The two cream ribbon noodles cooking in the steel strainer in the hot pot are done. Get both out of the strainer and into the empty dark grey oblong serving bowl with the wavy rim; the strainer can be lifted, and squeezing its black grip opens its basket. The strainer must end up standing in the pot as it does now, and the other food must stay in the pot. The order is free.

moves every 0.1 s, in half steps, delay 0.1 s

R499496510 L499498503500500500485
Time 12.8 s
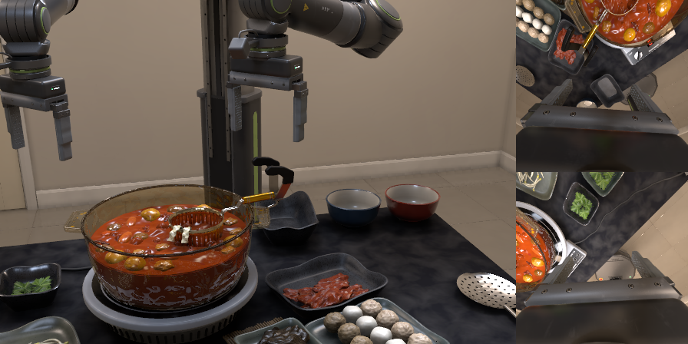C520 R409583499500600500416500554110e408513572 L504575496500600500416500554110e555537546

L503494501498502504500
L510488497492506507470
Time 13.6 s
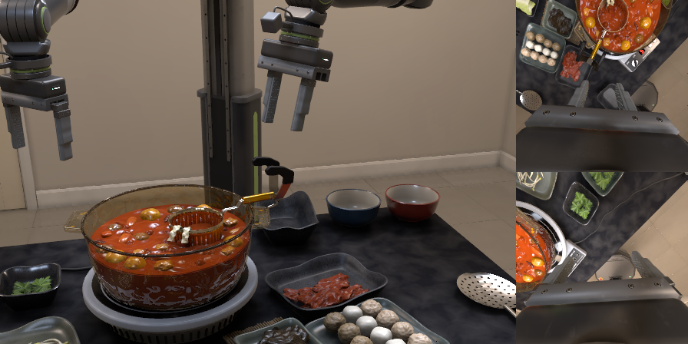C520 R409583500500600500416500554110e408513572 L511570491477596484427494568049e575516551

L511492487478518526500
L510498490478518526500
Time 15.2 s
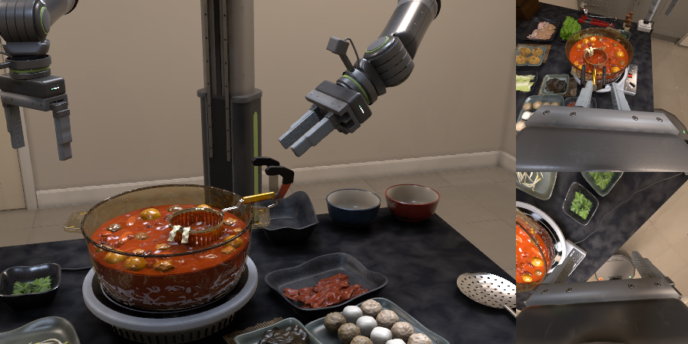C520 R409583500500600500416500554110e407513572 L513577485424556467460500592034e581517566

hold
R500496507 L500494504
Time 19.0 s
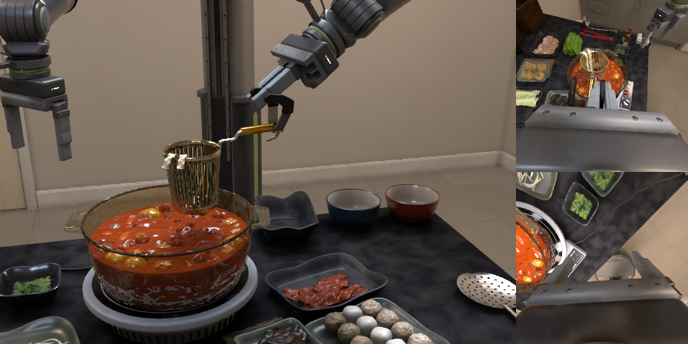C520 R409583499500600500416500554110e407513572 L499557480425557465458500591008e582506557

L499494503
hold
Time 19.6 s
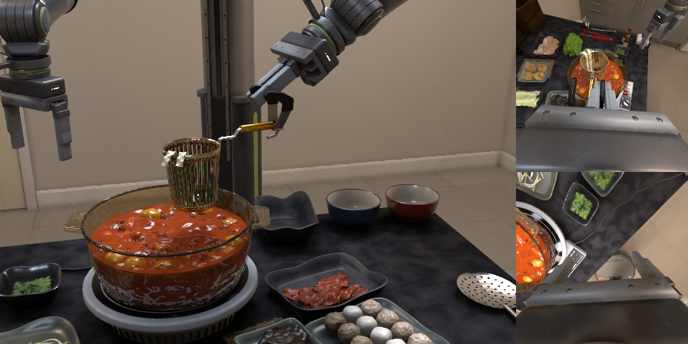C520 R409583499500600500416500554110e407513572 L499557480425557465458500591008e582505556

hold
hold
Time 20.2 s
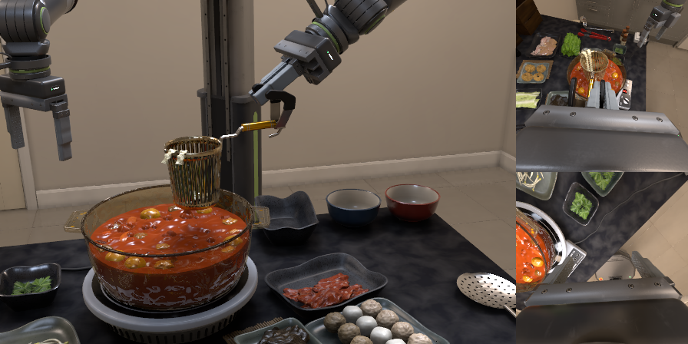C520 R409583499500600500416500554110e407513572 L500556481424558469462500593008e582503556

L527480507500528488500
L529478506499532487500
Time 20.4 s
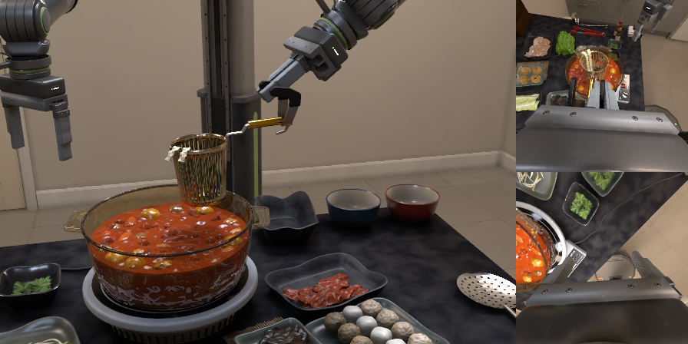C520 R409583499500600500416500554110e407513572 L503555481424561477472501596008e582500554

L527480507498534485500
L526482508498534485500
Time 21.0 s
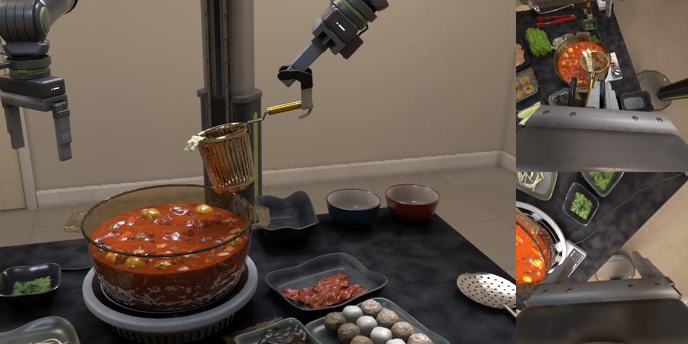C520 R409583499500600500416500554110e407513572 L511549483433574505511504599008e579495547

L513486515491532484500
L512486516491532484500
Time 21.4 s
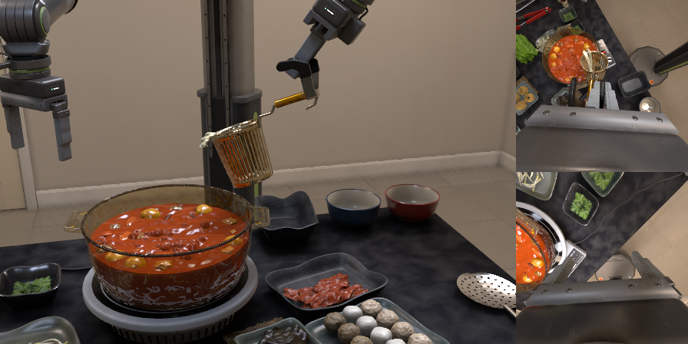C520 R409583499500600500416500554110e407513572 L514547485447583515536507593008e577495544

L507494524487530485500
L506496527487530485500
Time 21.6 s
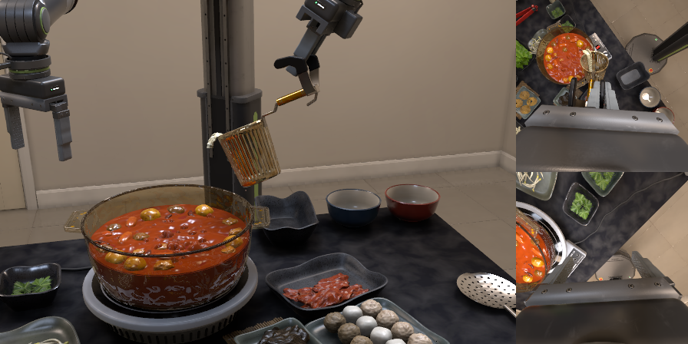C520 R409583499500600500416500554110e407513572 L515547487454587517547508588008e577495543

L507498528487530485500
L506502531485530486500
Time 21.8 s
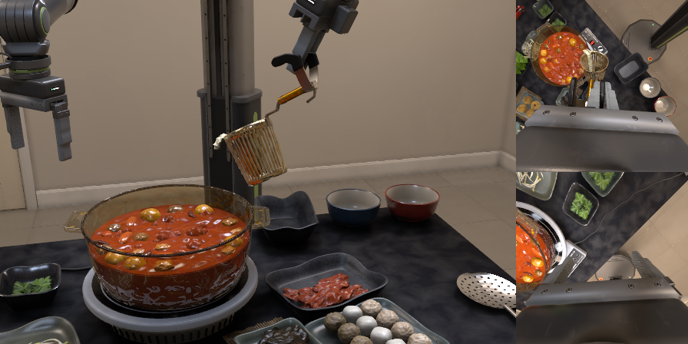C520 R409583499500600500416500554110e407513572 L516547490462591517558509581008e577493543

L505506534483530487500
L506508535481530488500
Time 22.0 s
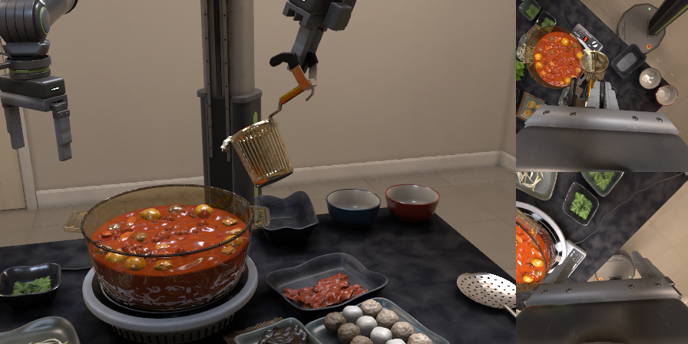C520 R409583499500600500416500554110e407513572 L516548493469594515567510573008e577491543

L507512537480528489500
L507516540479528487500
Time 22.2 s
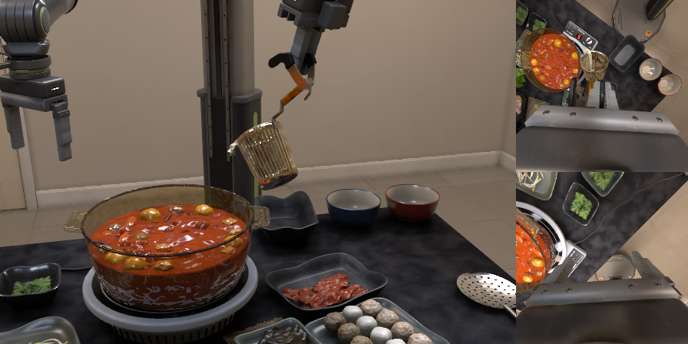C520 R409583499500600500416500554110e407513572 L517550496475596511576512564008e579487544

L508520542479528487500
L510524542478528490500
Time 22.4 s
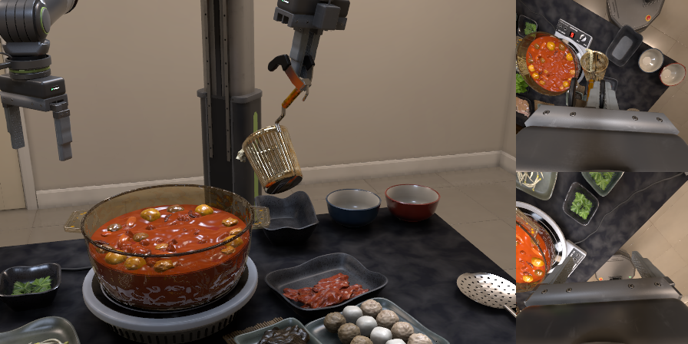C520 R409583499500600500416500554110e407513572 L517552500482598506583512555008e580481546

L513528543476526491500
L514534545474526492500
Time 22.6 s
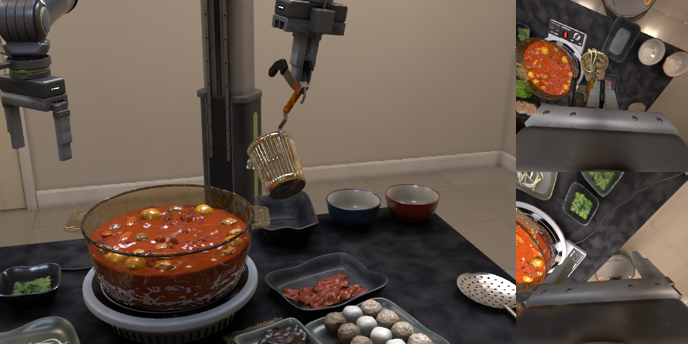C520 R409583499500600500416500554110e407513572 L519556505486599498589514544008e580473546

L513540550475526493500
L513546555476526495500
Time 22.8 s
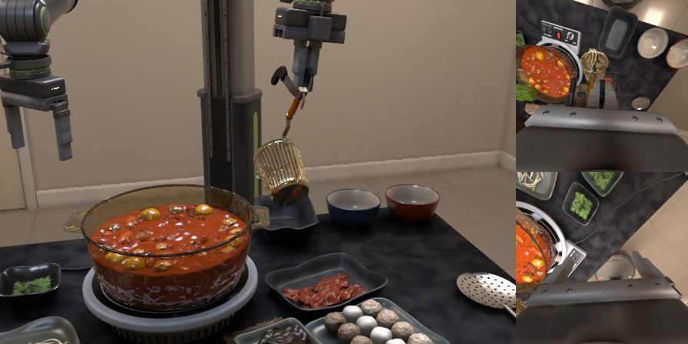C520 R409583500500600500416500554110e407513572 L520561509489599490593514534008e576461544

L518552552473526497500
L522554547471522498500
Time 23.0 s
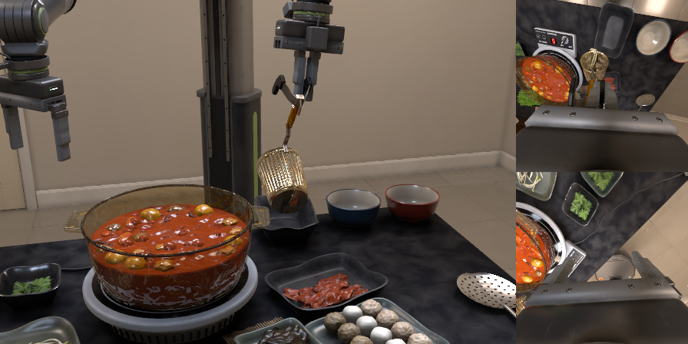C520 R409583499500600500416500554110e407513572 L521566515489598482596515523008e579465547

L516544537477516497500
L508530526485512497500
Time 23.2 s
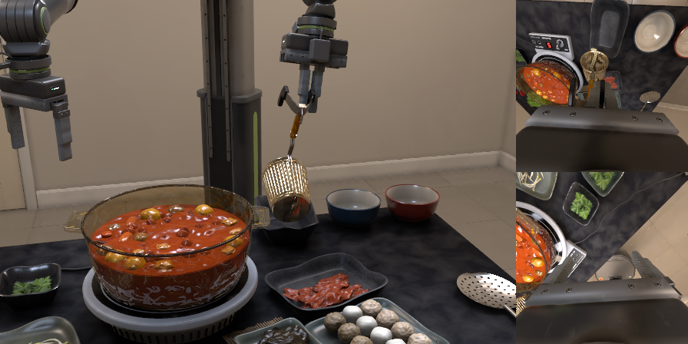C520 R410583499500600500416500554110e408513572 L524573520488595472598516514008e586479557

L500514512
L498502504497502499500
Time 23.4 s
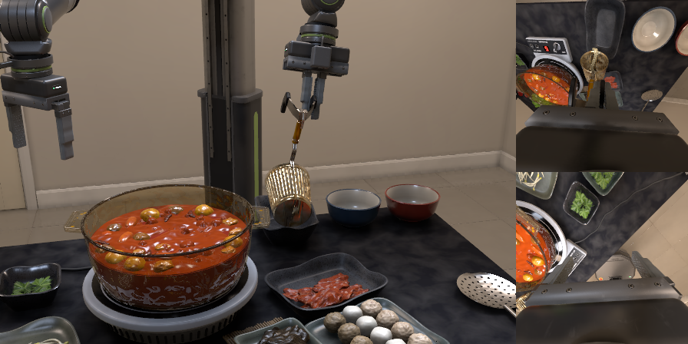C520 R410583500500600500416500554110e408513572 L524576522488594469598516510008e589490566

hold
hold
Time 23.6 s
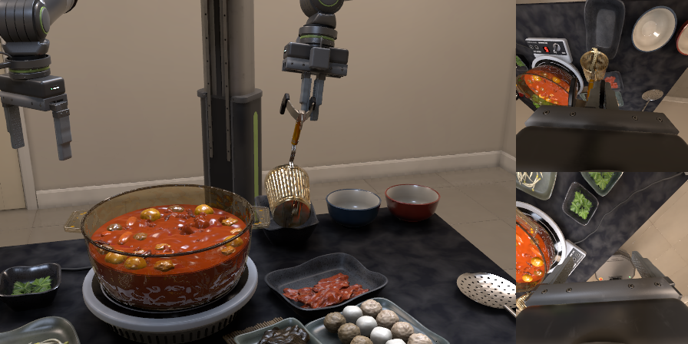C520 R409583500500600500416500554110e407513572 L524576521488594468598516509008e589492568

hold
hold
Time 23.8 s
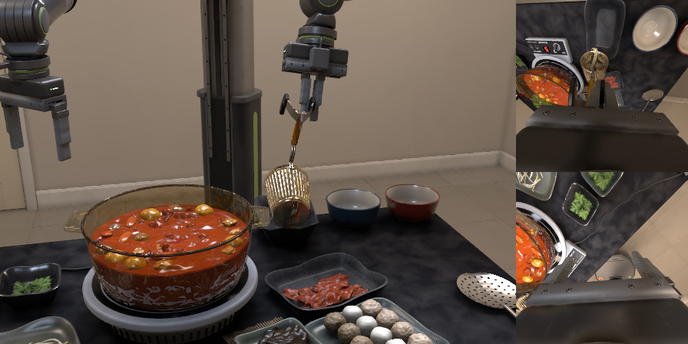C520 R409583499500600500416500554110e407513572 L524576521488594469598516510008e589491568

hold
L500498504
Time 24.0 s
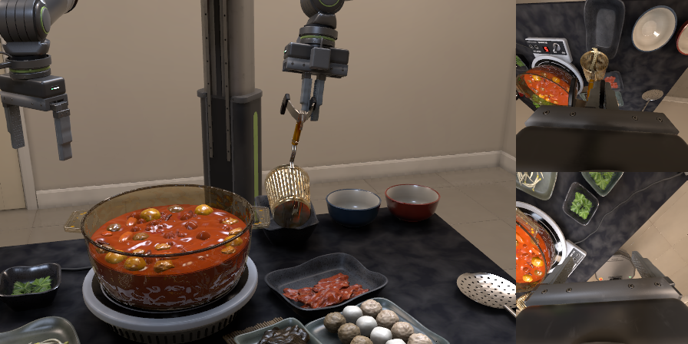C520 R409583500500600500416500554110e407513572 L524576521488594468598516510008e589491567

hold
hold
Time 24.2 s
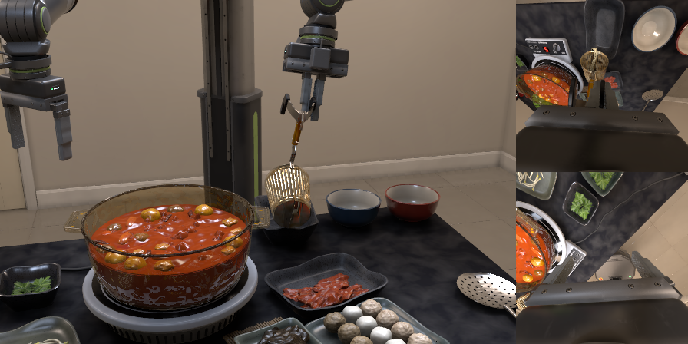C520 R409583500500600500416500554110e407513572 L524576522488594468598516510008e590491568

hold
L501502509490500499500
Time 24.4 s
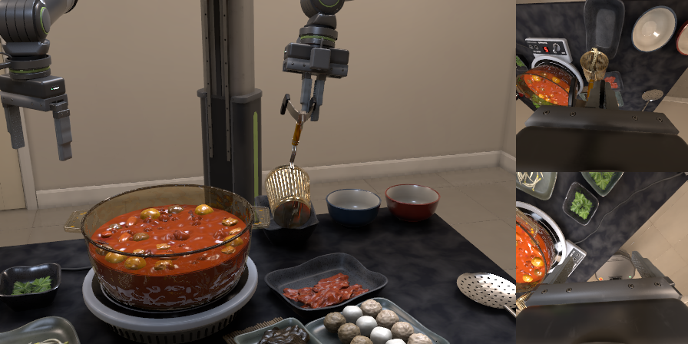C520 R409583500500600500416500554110e407513572 L524576522488594468598516510008e590491568

L499508519483500498500
L497514534474500499500
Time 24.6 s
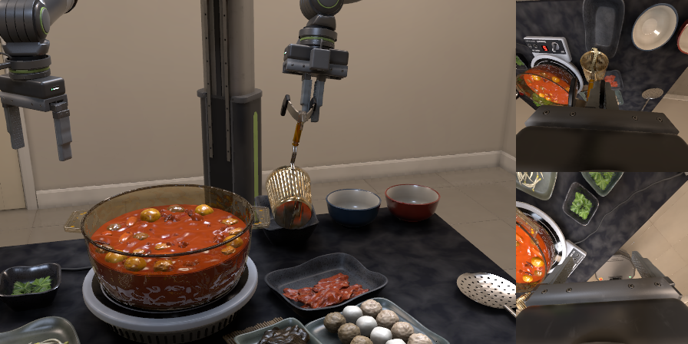C520 R409583499500600500416500554110e407513572 L524577522489593464598515509008e590494570

L497520543467500498500
L497520548465500499500
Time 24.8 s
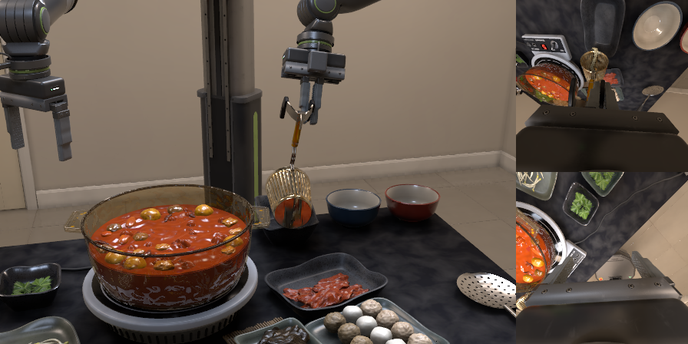C520 R409583499500600500416500554110e407513572 L524579526489588454599516507008e590503581

L496518546465500499500
L495516540468500500500
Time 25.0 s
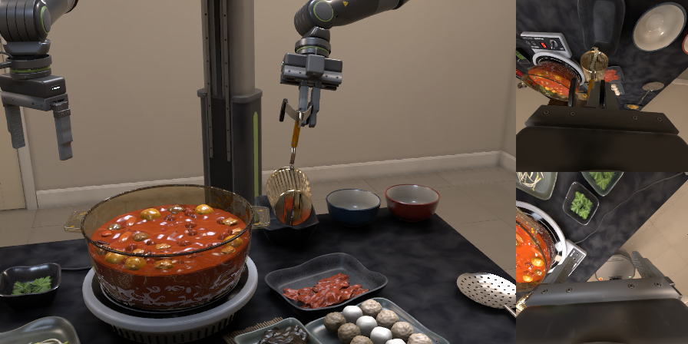C520 R409583500500600500416500554110e407513572 L524581531490581443599516505008e587516601

L498516536469498499500
L499516535469498499500
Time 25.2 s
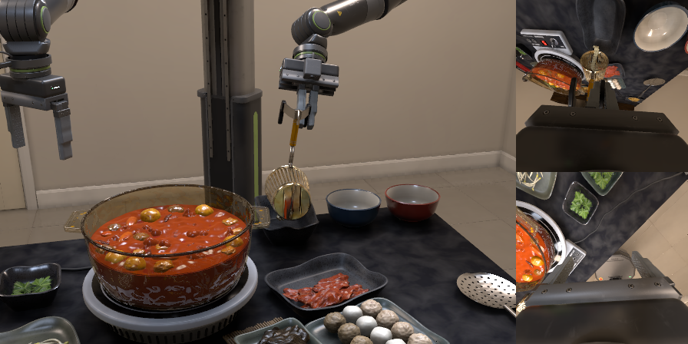C520 R409583500500600500416500554110e407513572 L524583535490574433599516503008e580523619

L499516535469500499500
L499518535469500499500
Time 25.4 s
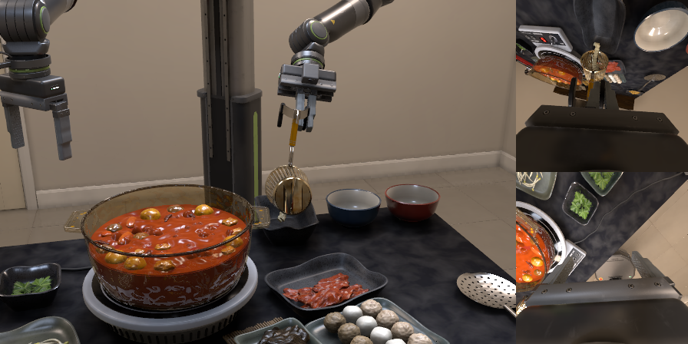C520 R409583500500600500416500554110e407512572 L524585538491566425599516502008e571526634

L498518533471500498500
L499514526477500497500
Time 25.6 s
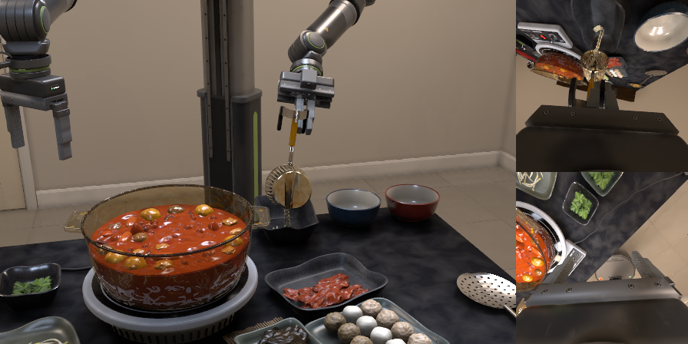C520 R409583500500600500416500554110e407512572 L524588542492556418599515501008e562527645

L498510517486500499500
L499504510493500500500
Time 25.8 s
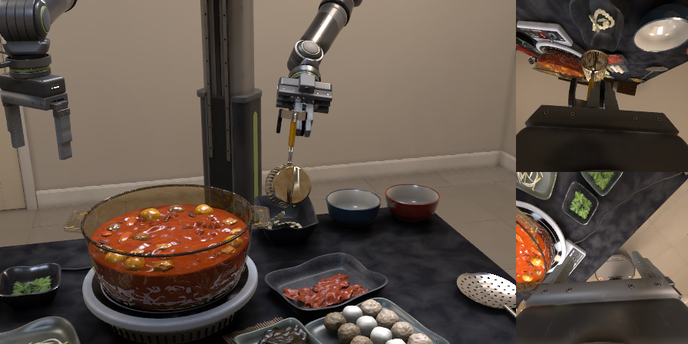C520 R409583500500600500416500554110e407512572 L523589544492551414599514500008e555528651

hold
hold
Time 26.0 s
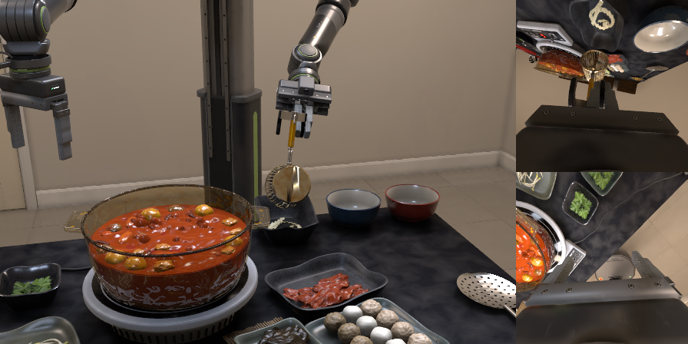C520 R409583500500600500416500554110e407512572 L523590545492549413599514499008e553528652

hold
hold
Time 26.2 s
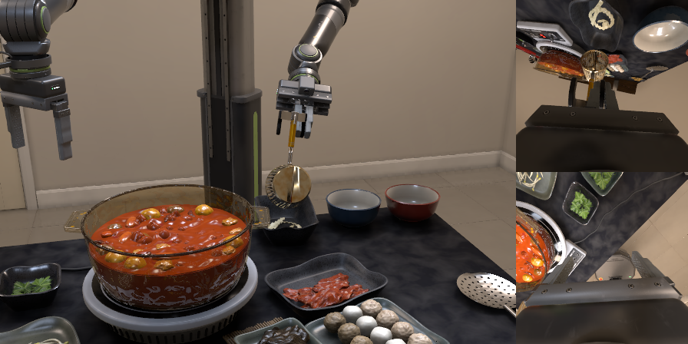C520 R409583500500600500416500554110e407512572 L523590545492549413599514499008e553528652

hold
L496498500
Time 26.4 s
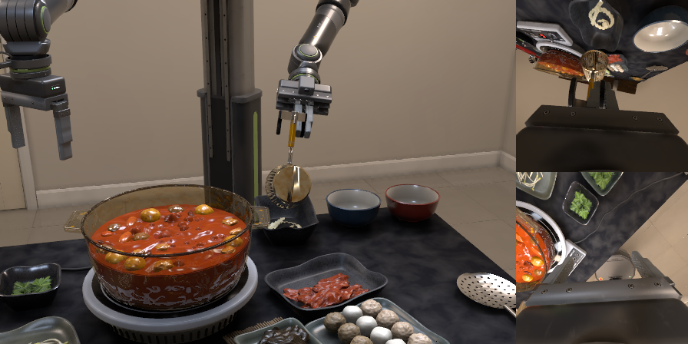C520 R409583500500600500416500554110e407512572 L523590545492549413599514499008e553528652

hold
hold
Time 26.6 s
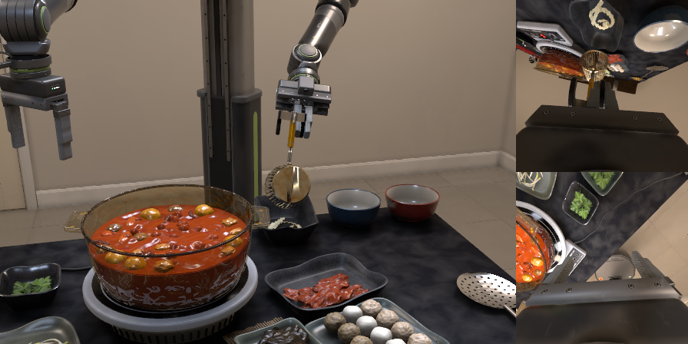C520 R409583500500600500416500554110e407512572 L523590545492549413599514499008e553529652

hold
L499486491504500502500
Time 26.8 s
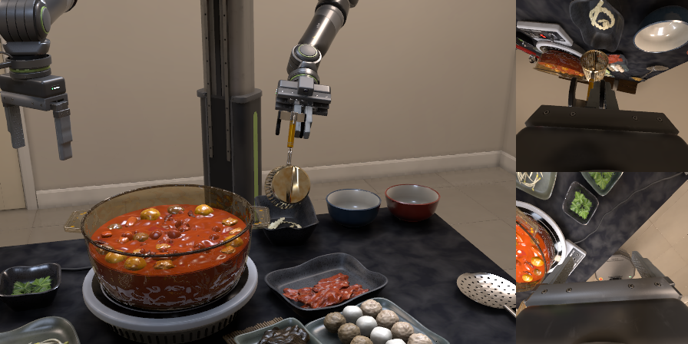C520 R409583500500600500416500554110e407512572 L523590545492549413599514499008e552529652

L501478481514500504500
L501474469524500502500
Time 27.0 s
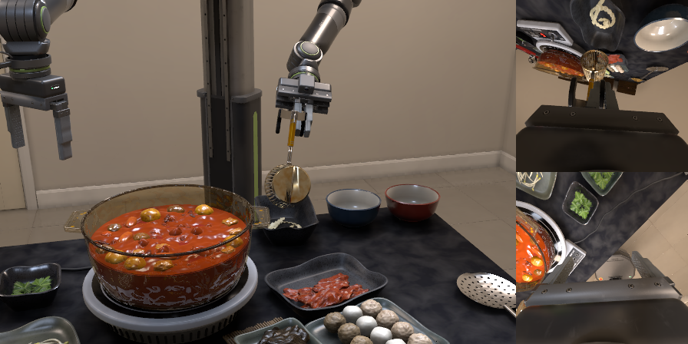C520 R409583500500600500416500554110e407512572 L523588543492552415599515500008e554528651

L500472461532500503500
L498472457536500502500
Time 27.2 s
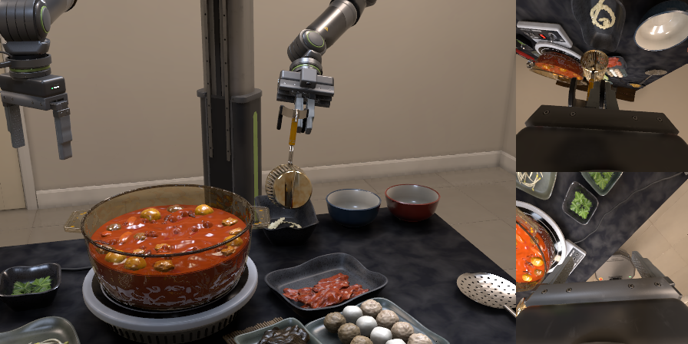C520 R409583500500600500416500554110e407512572 L523586539492562422599516502008e562528644

L498472457536500502500
L500474456536500502500
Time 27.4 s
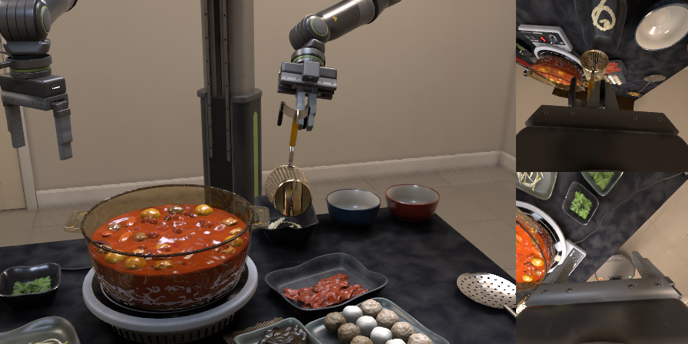C520 R409583500500600500416500554110e407512572 L523583534491573432599516504008e574526628

L501474453536500502500
L498466453536500502500
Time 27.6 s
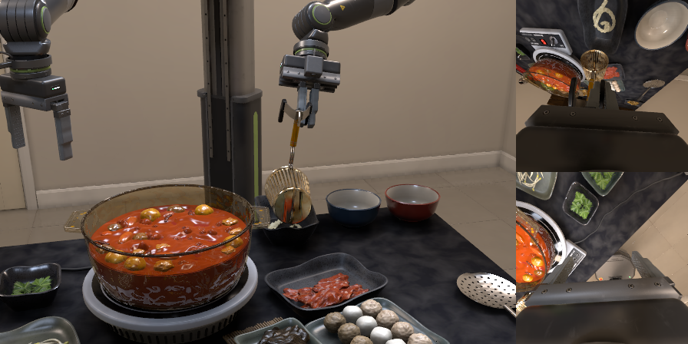C520 R409583500500600500416500554110e407512572 L524581529490582444598516506008e584520608

L498458453533496502500
L494446453532488503500
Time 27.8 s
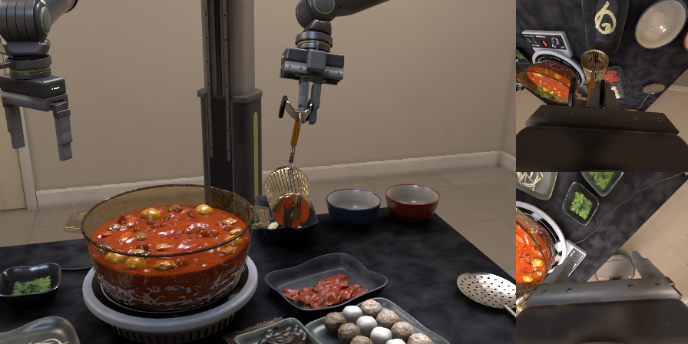C520 R409583500500600500416500554110e407513572 L524577523489589456598516509008e590507585

L488436454530484504500
L484434456529480502500
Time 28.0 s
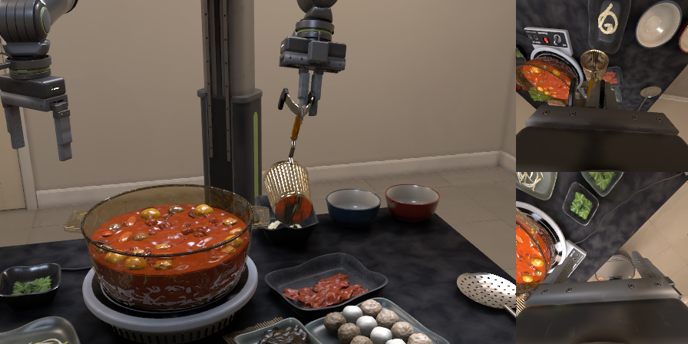C520 R409583499500600500416500554110e407513572 L523571518490594467597516516008e589490566

L484436456527476503500
L487442457525474507500e459432452
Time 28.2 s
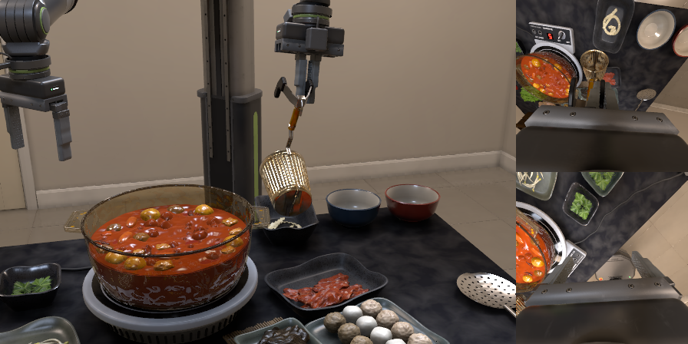C520 R409583499500600500416500554110e407513572 L521564513492597478596514526008e583473552

L490448458523472508500e499518494
L493454463522472510500e517576506
